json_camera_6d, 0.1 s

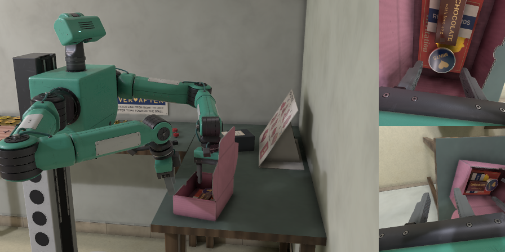R -55 185 1329, 19 84 51, -1 -51 86, 44. L 77 202 1574, 1 96 27, -93 -9 35, 70. Base. Camera 714, -1 -96 -29
{"right": {"position": [-0.055, 0.185, 1.329], "rotation": [-0.983, 0.163, 0.089, -0.008, -0.513, 0.859], "gripper": 0.044}, "left": {"position": [0.077, 0.202, 1.574], "rotation": [-0.361, 0.256, -0.897, -0.932, -0.089, 0.350], "gripper": 0.070}, "base": [0.000, 0.000, 0.000]}

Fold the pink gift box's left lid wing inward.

{"right": {"position": [-0.040, 0.176, 1.324], "rotation": [-0.966, -0.056, 0.251, 0.232, -0.610, 0.757], "gripper": 0.044}, "left": {"position": [0.076, 0.162, 1.581], "rotation": [-0.361, 0.191, -0.913, -0.933, -0.089, 0.350], "gripper": 0.065}, "base": [0.000, 0.000, 0.000]}
